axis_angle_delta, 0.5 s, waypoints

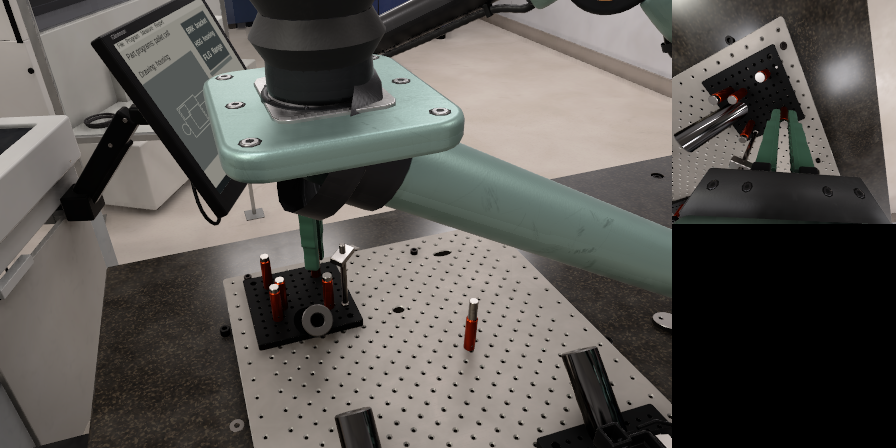R 399 382 44, 0 0 -100, 87 -49 0, 11. Camera -159 494 454, 82 -21 -54, -28 -96 -5

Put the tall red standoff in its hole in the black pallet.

position: -1.5 -1.3 0.0; rotation: -0.48 0.75 0.45 0.2; gripper: 0.0
